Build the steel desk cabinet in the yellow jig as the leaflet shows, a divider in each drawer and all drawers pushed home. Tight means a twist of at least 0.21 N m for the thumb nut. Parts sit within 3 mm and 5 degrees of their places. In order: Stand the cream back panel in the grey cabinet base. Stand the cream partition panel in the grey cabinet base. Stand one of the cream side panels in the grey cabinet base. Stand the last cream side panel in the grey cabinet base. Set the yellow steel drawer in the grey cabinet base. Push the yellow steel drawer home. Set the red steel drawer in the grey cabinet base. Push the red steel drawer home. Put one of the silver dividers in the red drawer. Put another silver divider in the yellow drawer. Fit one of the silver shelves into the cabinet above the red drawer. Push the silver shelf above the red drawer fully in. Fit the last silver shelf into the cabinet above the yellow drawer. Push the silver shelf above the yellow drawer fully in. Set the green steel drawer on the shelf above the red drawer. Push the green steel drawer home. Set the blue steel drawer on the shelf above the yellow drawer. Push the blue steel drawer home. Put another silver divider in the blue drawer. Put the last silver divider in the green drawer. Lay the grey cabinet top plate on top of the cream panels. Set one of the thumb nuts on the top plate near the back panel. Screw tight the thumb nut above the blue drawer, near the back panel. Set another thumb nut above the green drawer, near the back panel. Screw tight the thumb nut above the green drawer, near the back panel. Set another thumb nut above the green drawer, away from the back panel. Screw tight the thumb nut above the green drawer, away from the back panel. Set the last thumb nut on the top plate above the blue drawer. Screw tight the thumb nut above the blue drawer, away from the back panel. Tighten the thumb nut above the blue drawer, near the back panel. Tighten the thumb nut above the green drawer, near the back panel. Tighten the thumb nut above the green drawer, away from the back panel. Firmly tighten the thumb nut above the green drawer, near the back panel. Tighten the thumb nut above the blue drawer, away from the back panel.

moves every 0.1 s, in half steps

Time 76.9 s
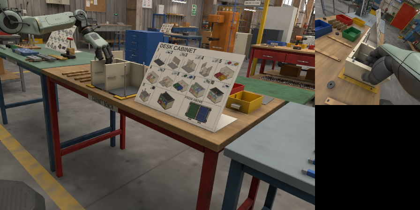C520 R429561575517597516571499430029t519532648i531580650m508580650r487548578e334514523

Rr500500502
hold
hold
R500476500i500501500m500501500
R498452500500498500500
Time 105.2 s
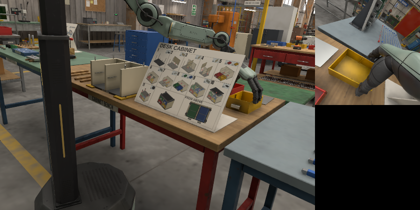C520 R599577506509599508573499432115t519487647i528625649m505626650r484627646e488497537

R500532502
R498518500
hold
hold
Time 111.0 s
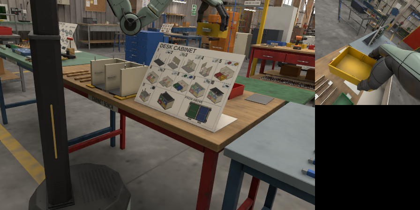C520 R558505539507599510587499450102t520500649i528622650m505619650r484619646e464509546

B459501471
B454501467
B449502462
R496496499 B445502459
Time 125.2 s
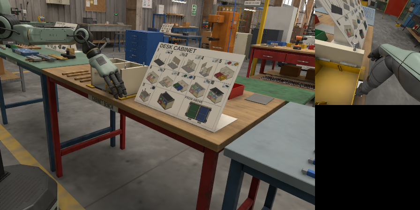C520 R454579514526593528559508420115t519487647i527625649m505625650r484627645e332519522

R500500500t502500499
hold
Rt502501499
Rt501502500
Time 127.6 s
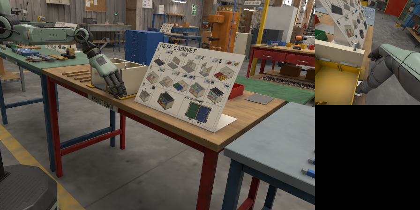C520 R454579514526593528559508420114t520492648i527625649m505625650r484627645e332519522

hold
Rt500499500
Rt500497500
Rt500496500
Rt500496500
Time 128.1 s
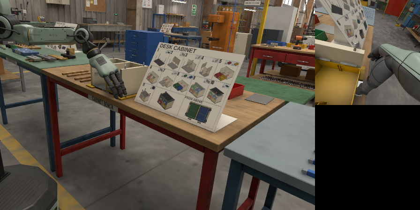C520 R454579514526593528559508420115t519488647i527625649m505625650r484627645e332519522

hold
hold
hold
R489486484500502502500
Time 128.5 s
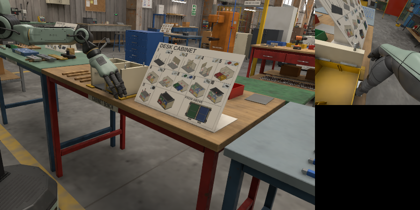C520 R453578514525593528559508420115t519487647i527625649m505625650r484627645e332519522

R481472463498504502500
R492460447495516505500
R514450436492530510500
R541444437491538514500
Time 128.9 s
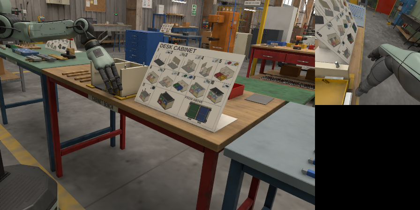C520 R453569501525595520545507411115t519487647i527625649m505625650r484627645e334519521

R559444446491544518500
R565446459493542518500
R562448472495538515500
R557450481494536513500
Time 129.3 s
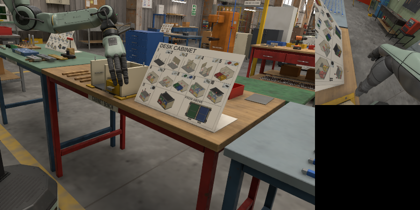C520 R467557492517598510514507401115t519487647i527625649m505625650r484627645e359509520

R553454490496534511500
R552458494496532511500
R547462499498528509500
R541464502499522506500
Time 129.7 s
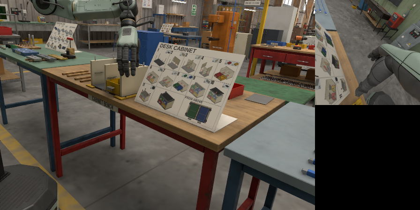C520 R477549490512599504490505401115t519487647i527625649m505625650r484627645e381492521

R535468503499520506500
R523476502499514504500
hold
hold
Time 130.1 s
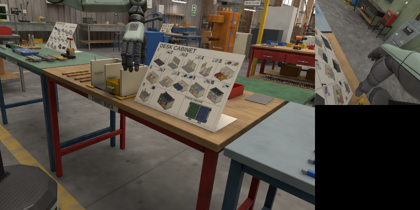C520 R481545491509600503482505402115t519487647i527625649m505625650r484627645e391480521

R500500500500500500500
R500500500 B503500499
B510500495
B519500490
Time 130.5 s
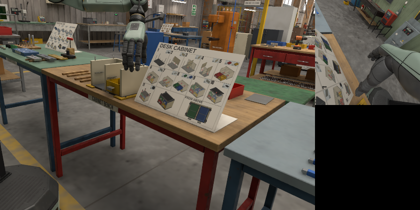C520 R483544489510599503481504402115t519487647i527625649m505625650r484627645e393480520

B528500485
B536499481
B543499478
B549499477
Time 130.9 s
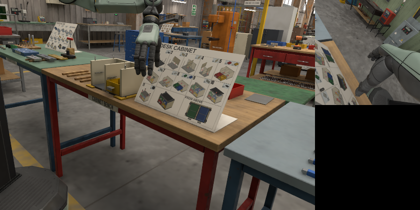C520 R498545474510599502475505403115t519487647i527625649m505625650r484627645e408480512

R500500498 B554499474
B557498471
B559498470
B560498472
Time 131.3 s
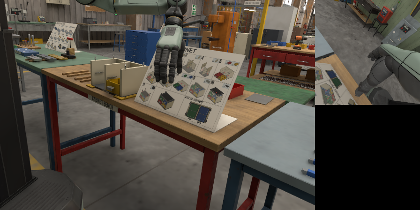C520 R518545450510600501467505406115t519487647i527625649m505625650r484627645e430480496

B559499472
B556499473
B553499473
B548499475
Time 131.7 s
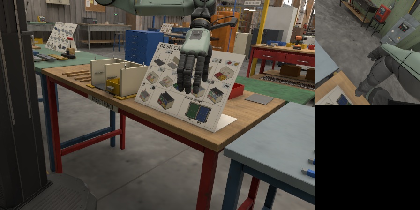C520 R535545426510600501459504409115t519487647i527625649m505625650r484627645e452480480

B541499479
B534499483
R497496505 B526499488
B517500492
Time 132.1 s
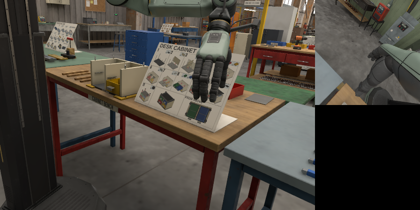C520 R544545412510600500454505411115t519487647i527625649m505625650r484627645e465480468

B508500497
B504500502
B506500509
B512500517
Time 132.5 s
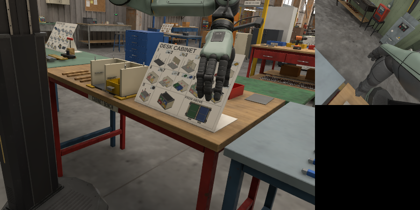C520 R547544414510599500456505410115t519487647i527625649m505625650r484627645e468480467

B519500526
R508506500 B525500534
B530501541
B534501548
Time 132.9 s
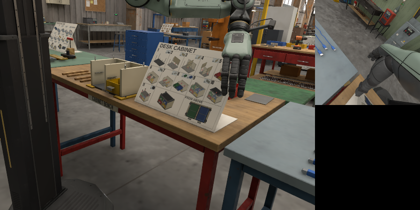C520 R567545429510600502466505406115t519487647i527625649m505625650r484627645e481480473

B538502552
R500500502 B542502557
B545502560
B547502563
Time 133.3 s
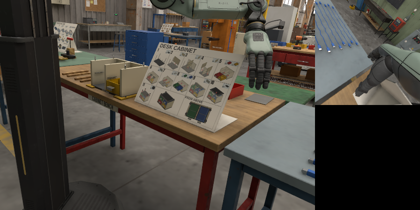C520 R594545459509600503483505402115t519487647i527625649m505625650r484627645e501480486

B548503565
R498498502 B548503566
B548503565
B546503562
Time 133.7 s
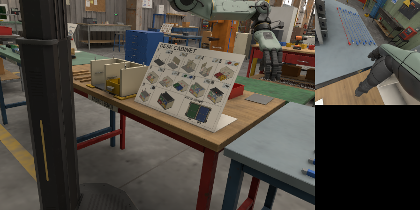C520 R618545498509600505504505400115t519487647i527625649m505625650r484627645e521480505

B545503560
R500500500 B542503556
B539502551
B534502544
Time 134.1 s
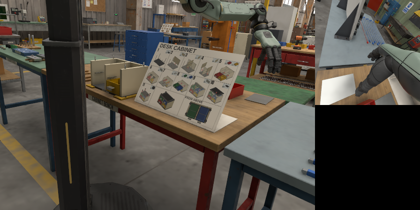C520 R632545533507600506520504402115t519487647i527625649m505625650r484627645e536480525

B530502540
R498498498 B525501533
R499498496 B519501524
B513501517
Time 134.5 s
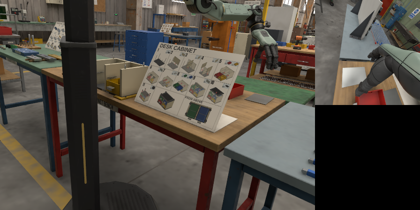C520 R637545554507600507530504405115t519487647i527625649m505625650r484627645e543480538

R497498494 B507501510
hold
hold
hold
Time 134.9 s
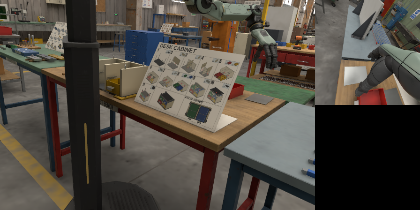C520 R637545556507600507531504405115t519487647i527625649m505625650r484627645e544480540

hold
hold
R474516515495486505500 B500500500
R445532531492472512500
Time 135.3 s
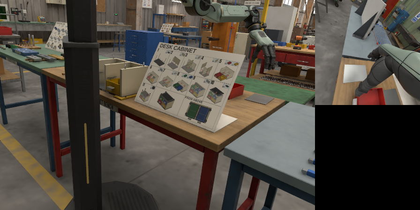C520 R633548558503600505538503407115t520487647i527625649m505625650r484627645e542483540

R421542542488462513500
R412548548486458513500
R409556546484456513500
R418558538486458511500
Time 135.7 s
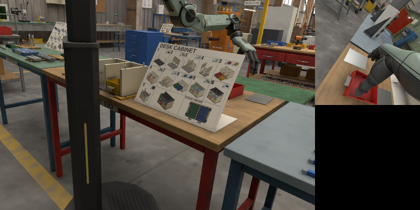C520 R614559568494600493565499424115t520487647i527625649m505625650r484627645e527496541

R445560523493474507500
R476554511499488504500
R493532503
R500510500500500500500
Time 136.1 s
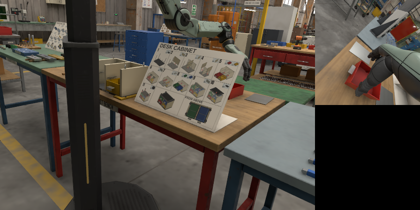C520 R608568570492599491572499430115t520487647i527625649m505625650r484627645e520500541

hold
hold
hold
R500520500
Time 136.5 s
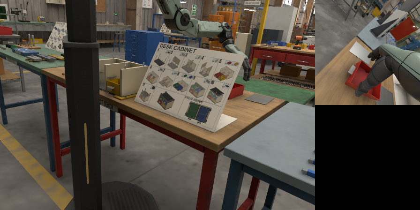C520 R609568570492599491572499430115t520487647i527625649m505625650r484627645e520500541

R500542500
R500548500
R500544500
R500540500
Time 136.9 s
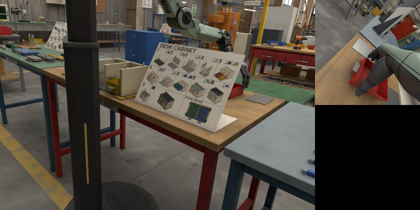C520 R608579570492599490572499430115t520487647i527625649m505625650r484627645e522498542

R500534498
R500518500
R500506500
hold
Ri500497501m500499499r500498500
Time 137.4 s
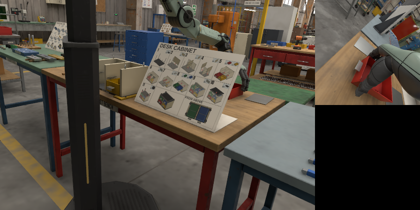C520 R608582570492599491572499430115t519487647i527626649m505625650r484626645e524497544

Rm500496499r500495500
Rr500495500
Rm500494500r500495500
Rm500494500r500495500
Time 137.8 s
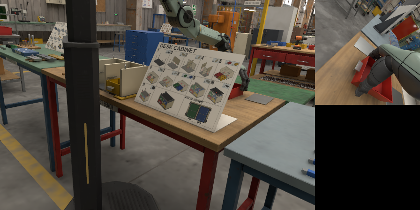C520 R609582570492599491572499430115t519486647i527625649m505619649r484620645e524497543

Rm500494500r500495500
Rm500494500r500495500
Rt500509503i500494502m500498501r500497500
Rt500527505i500485503m500494500r500497500
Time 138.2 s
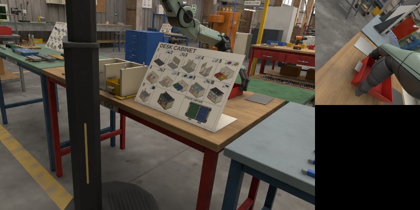C520 R609582570492599491572499430112t519488648i527623650m505616650r484616645e524497543

Rt501543505i499477504m501489500r500494501
Rt501544504i499476504m501487500r500492501
Rt501545502i500476502m500483499
Rt501544502i500474502
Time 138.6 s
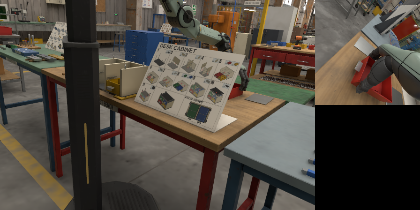C520 R608582570492599491572500430103t520494649i527617651m505615650r483615645e524497543

hold
Ri500478502r501492501
R500498500
R498476500
R493448505496498501500
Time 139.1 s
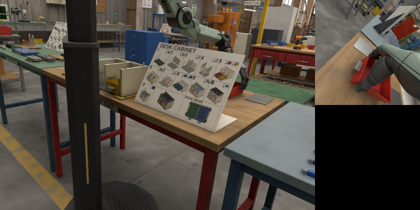C520 R608579570492599491572499430102t521494649i527616650m505615650r484615646e523498543

R470434524485492505500
R442434546475486507500t498542502
R424440560469480508500
R415448564465476509500
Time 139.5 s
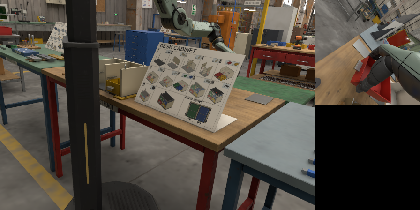C520 R595565579490595471580491441103t521494649i527616650m505615650r484615646e516499548

R411452564465474507500
R408454563467470507500
R405456557468464504500
R402456554470460502500
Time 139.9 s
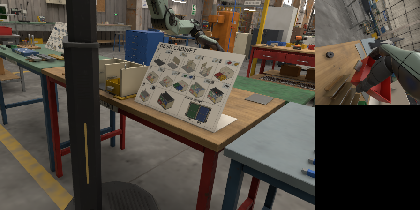C520 R575554592499585447592481467103t521494649i527616650m505615650r484615646e504501555

R405458545474456501500
R413460535479454498500t497542502i500479502m501483499
R425464523485452499500
R435466513492450500500
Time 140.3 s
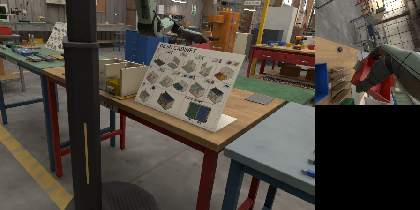C520 R557546599521577440597477505103t521494649i527616650m506615650r484615646e488509549

R447468502496452499500
R455472497498454500500
R464474491500452502500
R471476485503452504500t496542502
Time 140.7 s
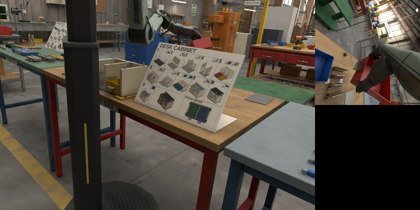C520 R548539598542577453588477541103t521494649i527616650m506615650r484615646e478518531

R475478478505452507500
R481478473506450509500
R488478470506450511500
R493480467507450515500
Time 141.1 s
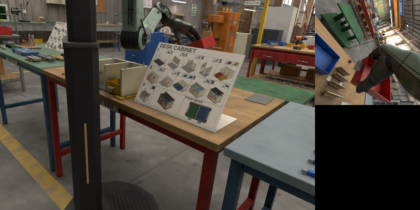C520 R545535594550583475568481571103t520494649i527616650m506615650r484615646e473522510

R498482468507454515500
R500484469505460513500
R502486471505464513500
R506488470503466514500
